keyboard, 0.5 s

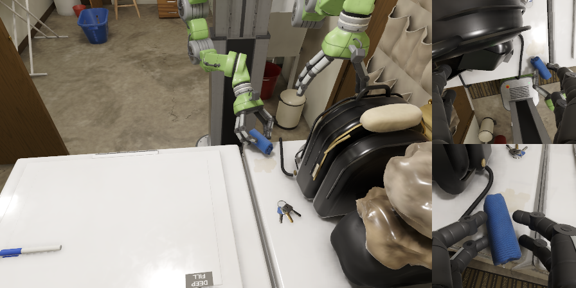R 150 630 647, 30 61 -73, -93 0 -37, 30, tips 18 -28 145, 18 18 144, -18 27 144, -18 -26 145. L 290 395 584, -1 100 -7, -100 0 9, 126, tips 18 74 147, 18 -74 147, -18 -74 147, -18 74 147. Camera 655, 2 71 70, 100 -2 0

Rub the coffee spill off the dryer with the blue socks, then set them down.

R> a64 r43 s42 e6 x15
